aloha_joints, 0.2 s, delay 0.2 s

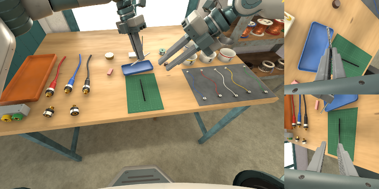R joints 117 56 -106 125 -58 49 66, 491 -114 157, 5 65 -76, -8 -76 -65, 30. L joints 104 13 -102 73 126 -81 10, 631 -31 88, -25 -27 -93, -66 -65 37, 5. Torso joints 535. Camera 130 -6 452, 61 -4 -79, -6 -100 0
[1.812, 0.234, -1.772, 1.271, 2.203, -1.412, 0.170, 0.04, 2.048, 0.972, -1.851, 2.183, -1.012, 0.861, 1.153, 0.23, 0.535]

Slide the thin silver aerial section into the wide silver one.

[1.861, 0.172, -1.836, 1.368, 1.936, -1.418, -0.123, 0.00, 2.047, 0.971, -1.851, 2.184, -1.012, 0.859, 1.155, 0.23, 0.535]
